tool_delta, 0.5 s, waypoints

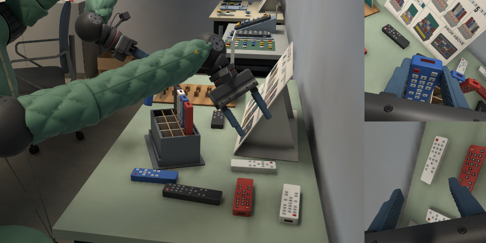R 174 422 976, 53 78 -34, -84 43 -32, 68. L -95 356 1305, 84 53 13, 30 -24 -92, 42. Base. Camera 617, 0 39 92, 100 0 0

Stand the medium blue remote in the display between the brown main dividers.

R568509616455472538500 L488569543499534531490 B500499500
